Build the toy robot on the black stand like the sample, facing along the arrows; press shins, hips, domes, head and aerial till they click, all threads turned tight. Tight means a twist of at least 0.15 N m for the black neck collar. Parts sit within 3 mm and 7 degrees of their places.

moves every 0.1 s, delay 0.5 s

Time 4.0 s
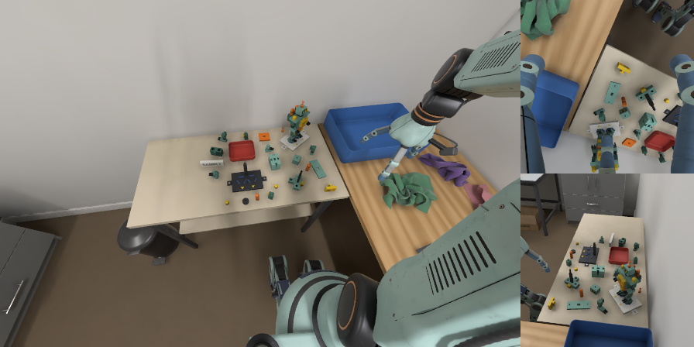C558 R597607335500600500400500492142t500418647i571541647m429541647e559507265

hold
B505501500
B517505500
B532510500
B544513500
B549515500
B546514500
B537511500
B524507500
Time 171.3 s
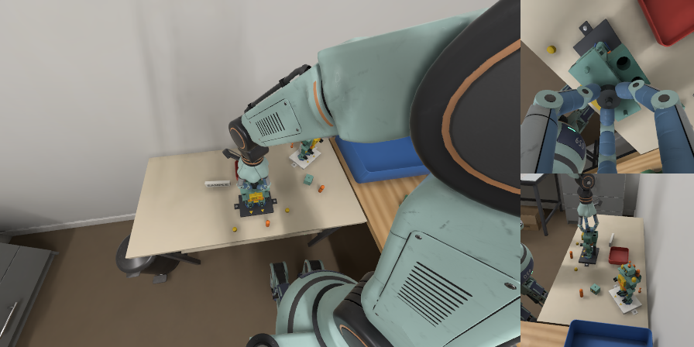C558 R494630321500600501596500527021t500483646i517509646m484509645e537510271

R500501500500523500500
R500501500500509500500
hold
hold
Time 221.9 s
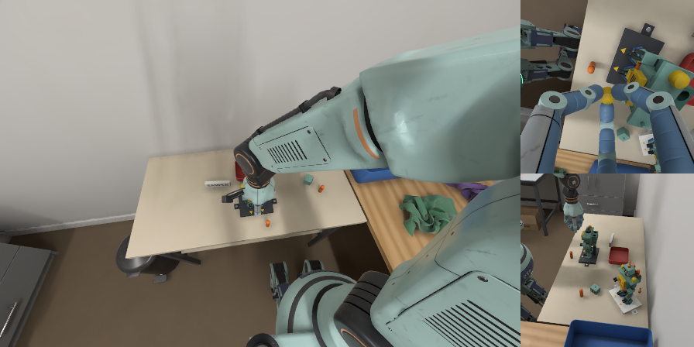C558 R500627309500600500506500600012t500486646i512507646m487507646e544506261

Ri491494495m510495495
R500500500501500500500
hold
R499501500
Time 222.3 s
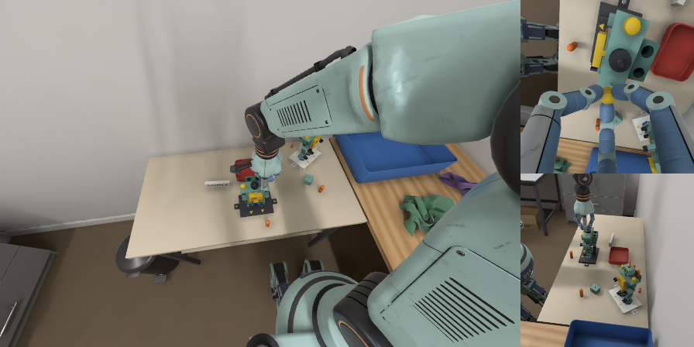C558 R504625322502600499512501599012t500486646i512507646m487507646e542508267

R500502500
R500504500499500500500
R500505500
R500505500
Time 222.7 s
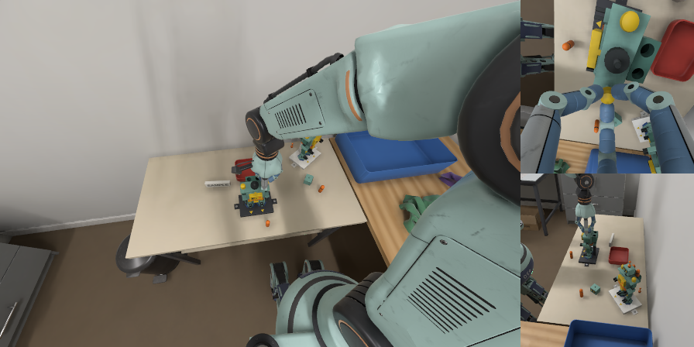C558 R504626323502600500512500599013t500486646i513506646m488507646e542508267

R500504500
R500504500
hold
hold
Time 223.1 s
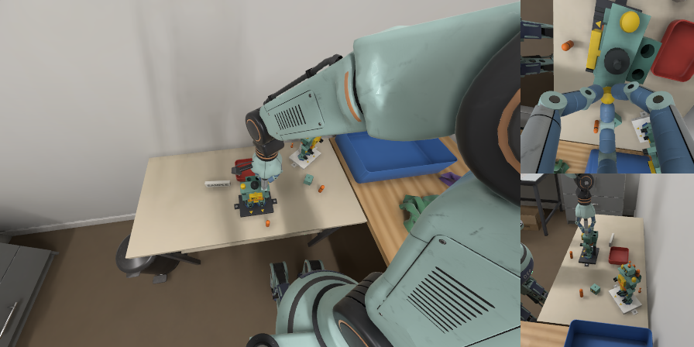C558 R504628323502600499512500599013t500486646i513506646m488507646e541509268

Rt500508496i490496495
hold
R500501500t500510495i487494494m512492493
R500502500t500517490i478488486m522487485
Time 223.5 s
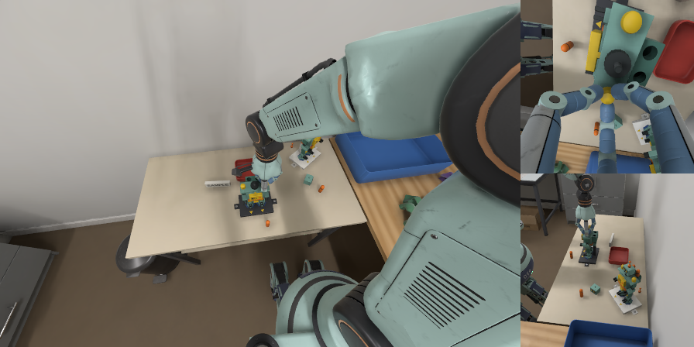C558 R504629323502600499512500599013t500486646i513506646m488507646e541509269

R500504500t500523486i472484479m528484478
R499505500
R498506500i472484479m528484478
R497507500
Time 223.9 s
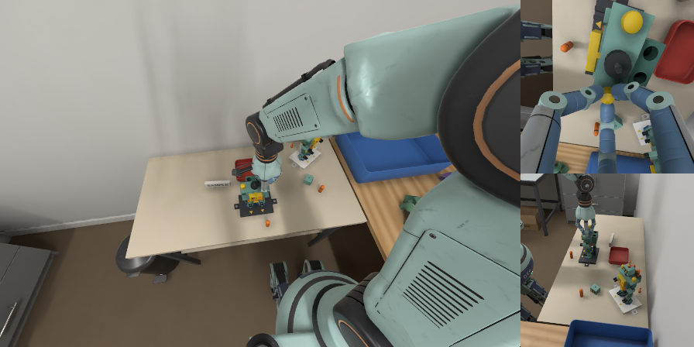C558 R504630323502600499512500599012t500487646i513507646m488507646e541509269

R497509500
Ri472484478
hold
R499505500
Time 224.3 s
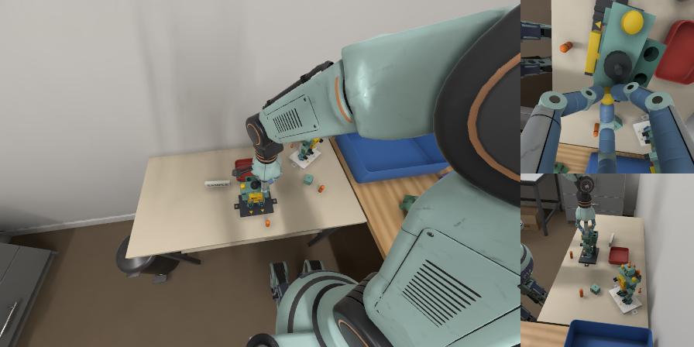C558 R504630323502600500512500599011t500488645i512506645m488507645e540509270

R500503500
R500501500
R500499500
R500499500
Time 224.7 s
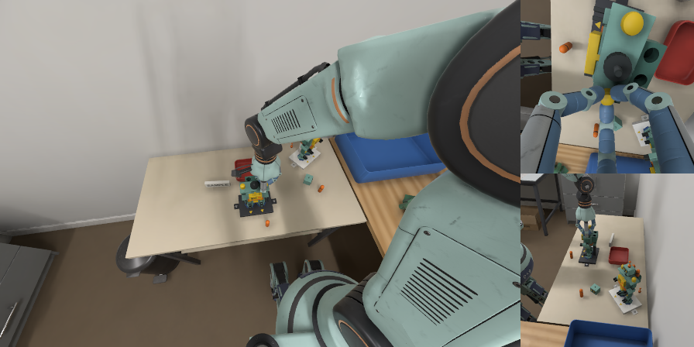C558 R503631323502600500512500599010t500488645i511506645m487507645e540509270

hold
hold
Rt500512494i485491491m516491491
Rt500499500i499500500m501500500
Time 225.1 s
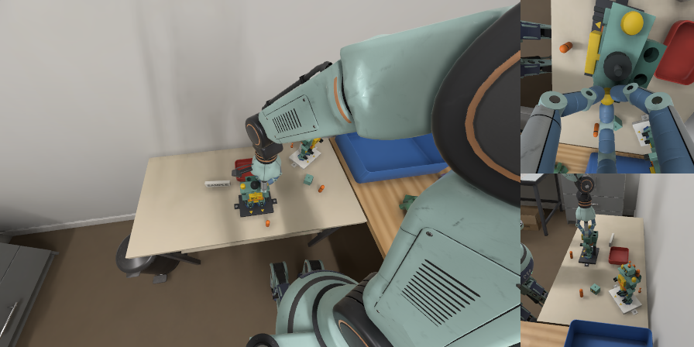C558 R504630323502600499512500599011t500488645i511506645m487507645e541509270

Rt500498500i502501500m498501500
Rt500496500i503502500m497502500
Rt500494500i506503500m495503500
Rt500493500i506504500m495504500
Ri505503500m497502500
Rt500498501
Rt500499501i501500501
hold
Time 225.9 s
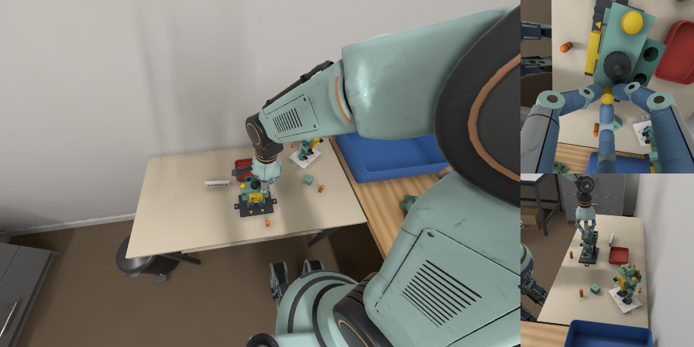C558 R504630323502600499512500599017t500484646i514508646m485508646e541509270

hold
Rm500501501
hold
R500496500
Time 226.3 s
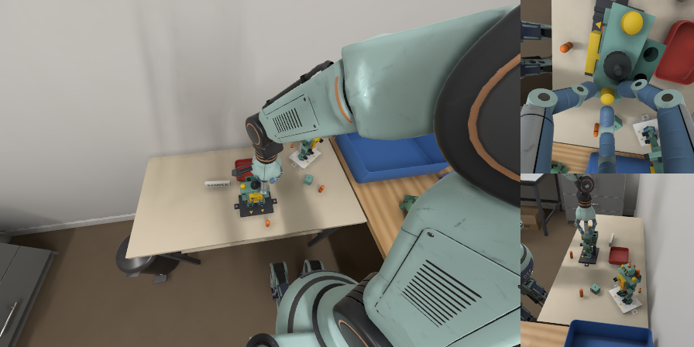C558 R504630323502600499512500599029t500478647i520511647m481511646e541509270

R500488499
R501483491500498500500
R503481478500495500500
R504491468500492501500
R504509463500491501500
R503525466500491500500
R502534471499492500500
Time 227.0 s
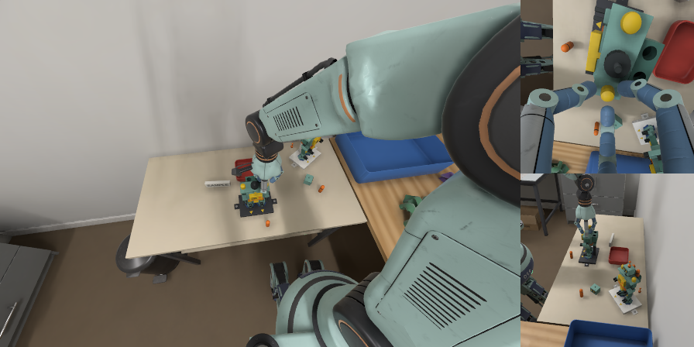C558 R504627322502600500512500599029t500478647i519511647m481512647e543508266

R502540478499494501500
R502543484500496501500
R502543490
R501541495500499500500
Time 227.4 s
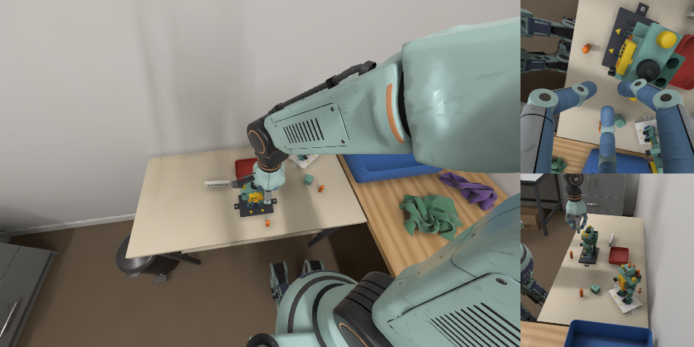C558 R506628307501600500499500600029t500478647i519511647m481512647e546505259

R500533499
R500523500
R500512500
hold
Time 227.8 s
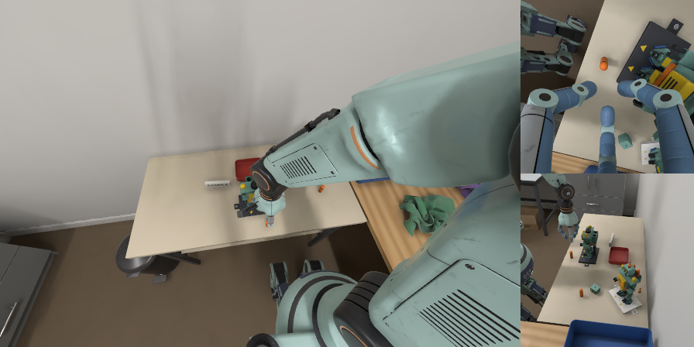C558 R507644299500600500492500600029t500478647i519511647m481512647e539509268

hold
R500500500
hold
R500504500m500499500
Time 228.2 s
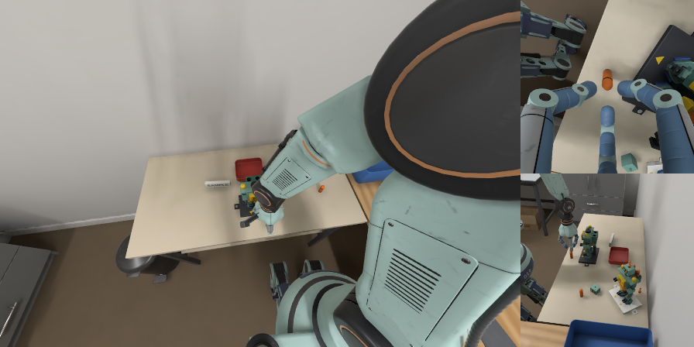C558 R507657298500600499491501600029t500478647i519511647m481512647e532514277

R500510501
R501514501
R500514501
R500510500
R500504500
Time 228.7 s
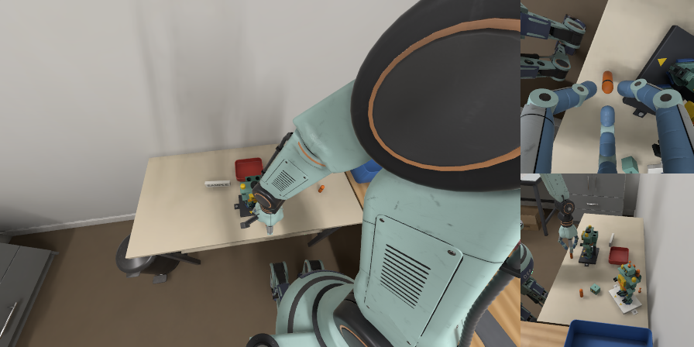C558 R507658298500600500491500600029t500478647i519511647m481512647e532514277

hold
hold
R500500500t500511500i491495500m505497500
hold
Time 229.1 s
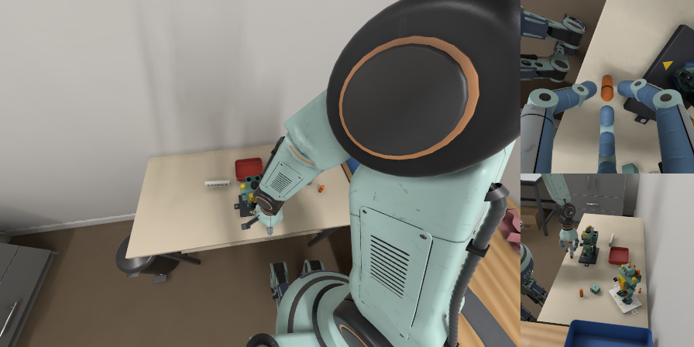C558 R507663299500600499491501600029t500478647i519511647m481511647e528518282

Rt500505500i494497500m505497500
Rt500503499i496498499m506497499
Ri497498498m503499498
Rt500506498i493496496m506497496
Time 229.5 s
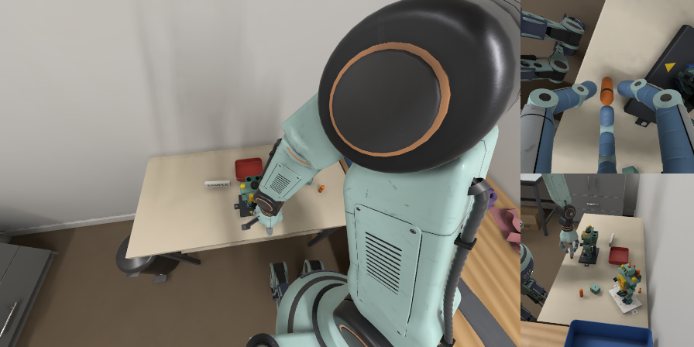C558 R507664299500600500491500600021t500483647i516509647m483510647e528518282

Rt500508497i488494494m510494495
hold
Rt500506498i491496496m508496497
Rt500506497i492496496m508496496
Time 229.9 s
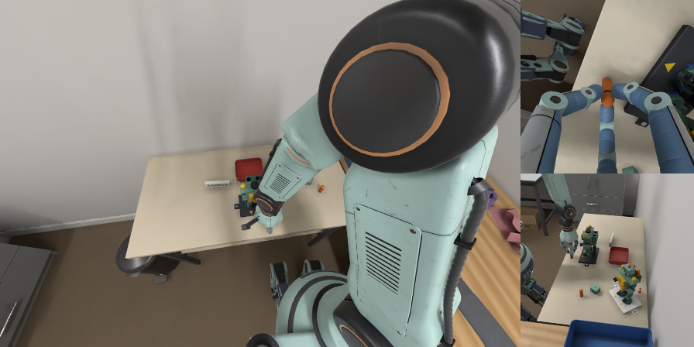C558 R507664299500600500491500600013t500487647i513507647m486508647e528518282

hold
hold
R500492500
R500482499
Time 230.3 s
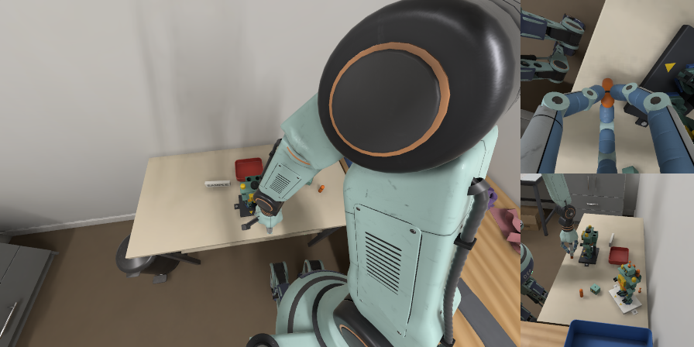C558 R507664299500600500491500600011t500488647i511506647m486508647e528518282

R500470499
R500460500
R499454502500499500500
R498452503500497500500t500507497i490496495m509495495
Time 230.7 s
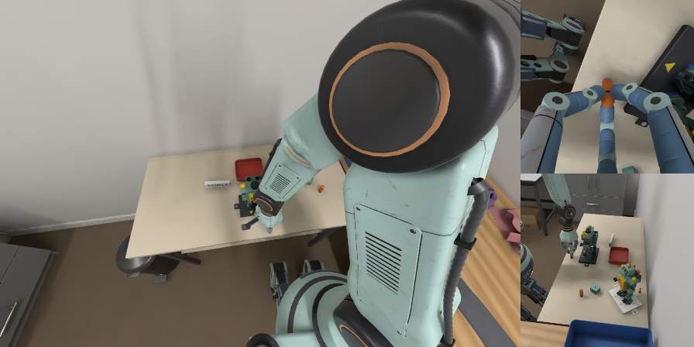C558 R507661299500600500491500600011t500488646i511506647m486508647e529517281

R497453509499493500500t500508496i488495494m511494494
R495454515499488500500
R493456522500483499500
R492460528500479499500
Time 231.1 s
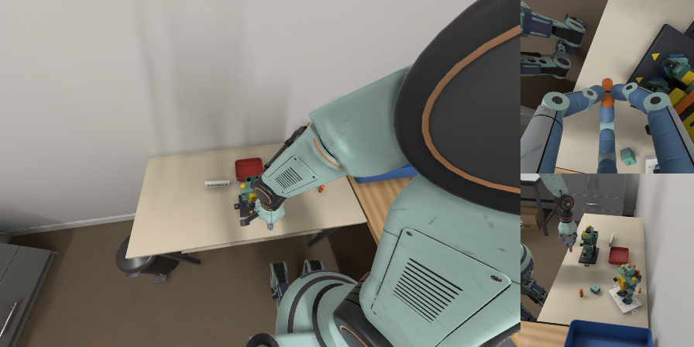C558 R507643299500600501490499600011t500488646i511506647m486508647e539509267

R490465533500475499500
R489471537500471499500
R488482541500468499500
R488494543500468499500
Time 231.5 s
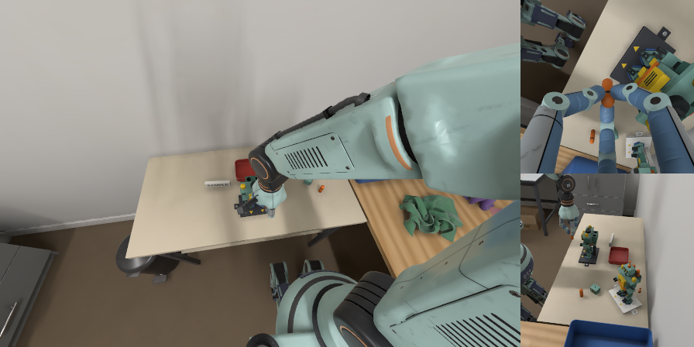C558 R505626305500600501474499597011t500488646i511506647m486508646e548505257

R490511533500475499500
R494525520501485500500
R498526509501493500500
R500519502
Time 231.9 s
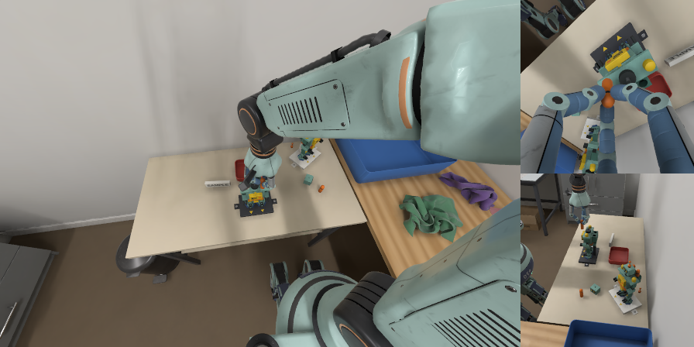C558 R500613321501600500436500577011t500488646i511506647m486508646e545506261

R500509500t500507497i490496495m509495496
Rt500505497i491497495m508496496
hold
Ri491496496
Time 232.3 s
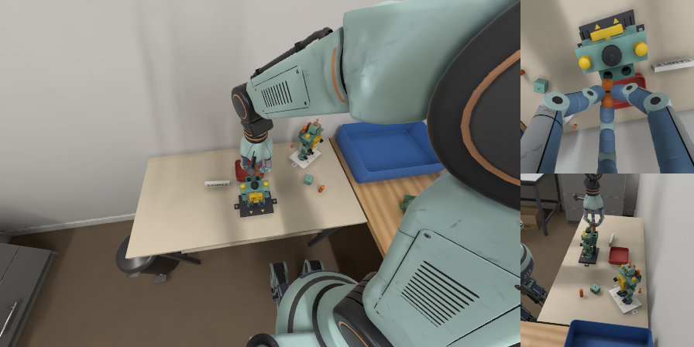C558 R497621331501600500418501558011t500488646i511506647m486508646e539510271

hold
R500502499501500501500
R500504499502500502500
R501505499
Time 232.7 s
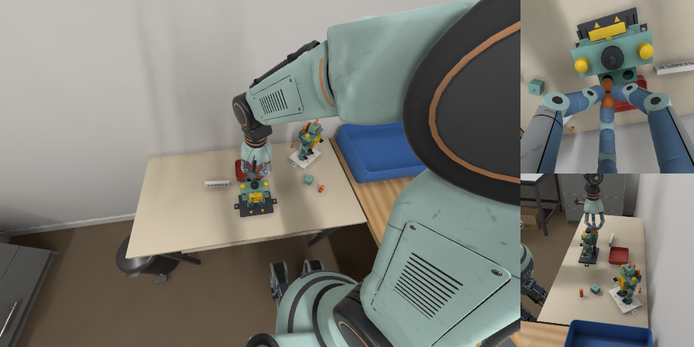C558 R497623331501600500418501558011t500488646i511507646m486508647e538511272

R501505500
R500505500
R500505500
hold
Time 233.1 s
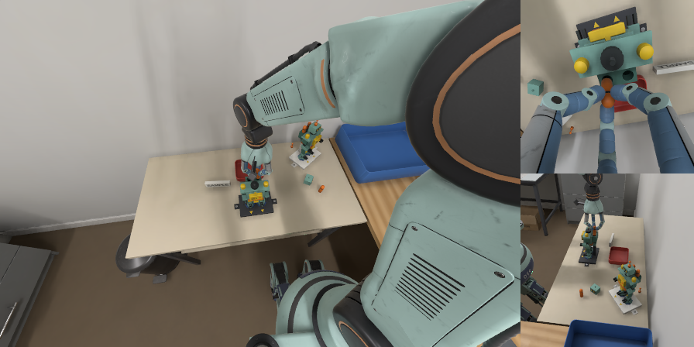C558 R497624331500600502418498558011t500488646i511507647m486508647e538510272

hold
hold
R500504500
R500509500
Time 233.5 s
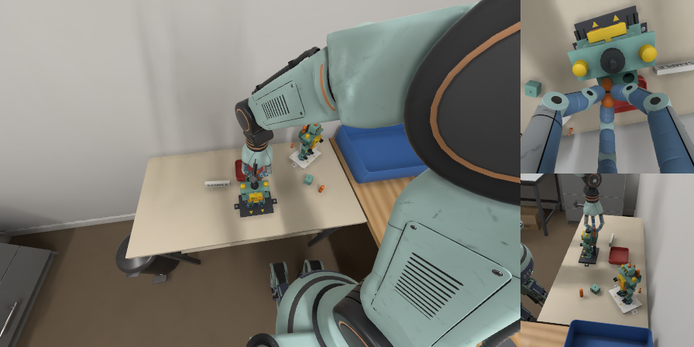C558 R497627330500600502418498558011t500488646i511507647m486508647e538511273

R500509500
R500506500
R500503500
hold
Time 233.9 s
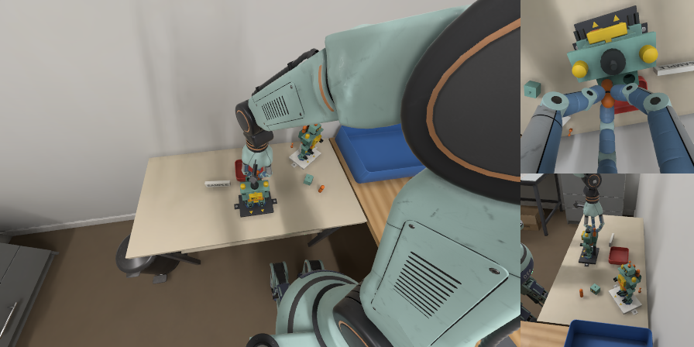C558 R497627330500600502418498558011t500488646i511507647m486508647e538511273

hold
Rt500503499i495498498m504498498
Rt500501500i499500500m501500500
Rt500498500i502501500m498501500
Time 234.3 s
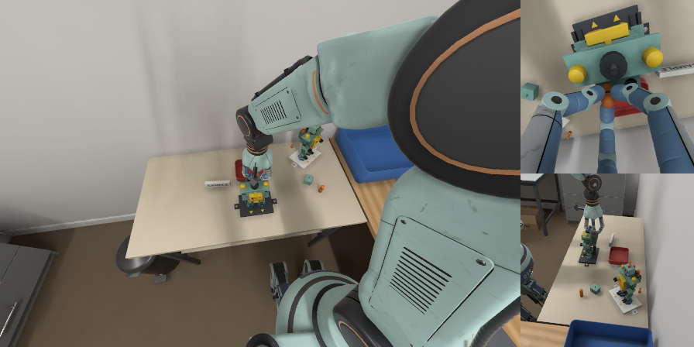C558 R497630330500600502418498558011t500488646i511507647m486508646e537512274

Rt500496500i504502500m497502500
Rt500493500i507504500m495503500
Rt500494500i506503499
Ri503502499m499500500
Ri501500500
hold
Rm501500500
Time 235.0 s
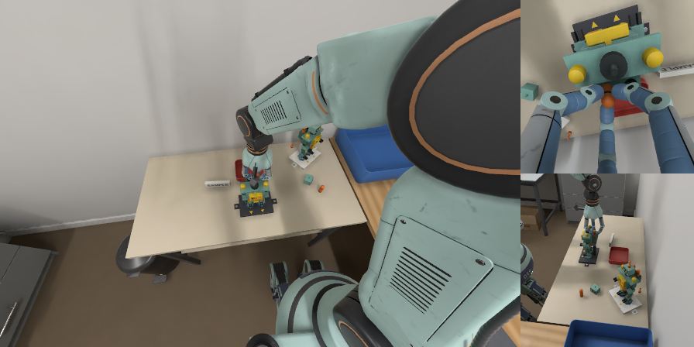C558 R497630330500600502418498558018t500485646i514508647m484509647e537512274

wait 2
R500490500t500498501i501501500m499501500
R503479500
R514473500500499500500t500498500
R526473502500498500500
R537491504499497500500
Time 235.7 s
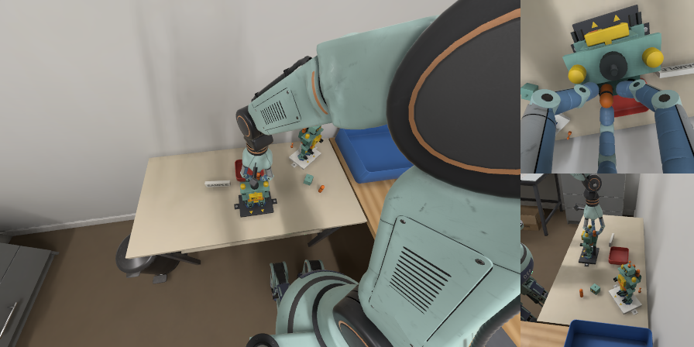C558 R497630330500600502418498558025t500480646i518510647m482510647e537512274

R544514504499497499500
R546527505499497499500
R545529505500497499500
R545530504500497499500
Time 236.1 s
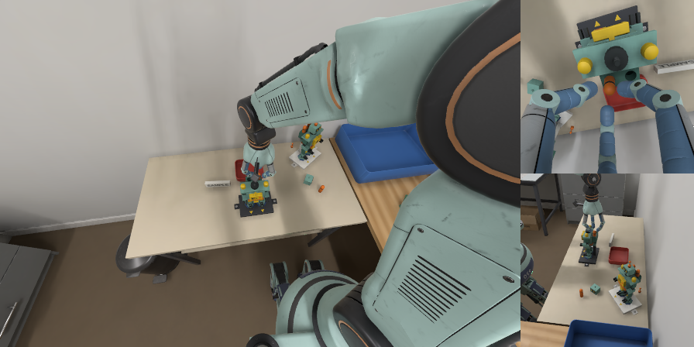C558 R501621331499600503418498557028t500478647i519511647m481511647e542508268

R545530504500496499500
R546531504500496499500
R545530504500497499500
R546531504500497499500
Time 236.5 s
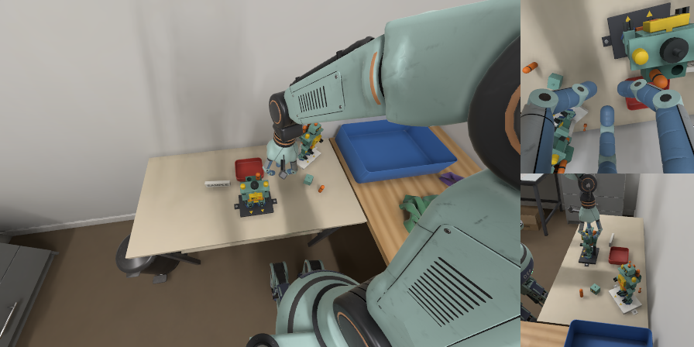C558 R522629333499600501415499552029t500478646i519511647m481511647e546509270

R545530504500497499500
R543529504500497499500
R539527504500497499500
R529520503
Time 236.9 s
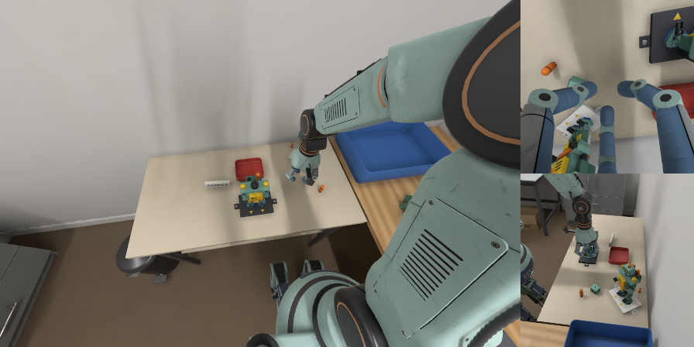C558 R540640335499600500412499548029t500478646i519511647m481511647e549512279

R519512502501499499500
R509506501
hold
hold
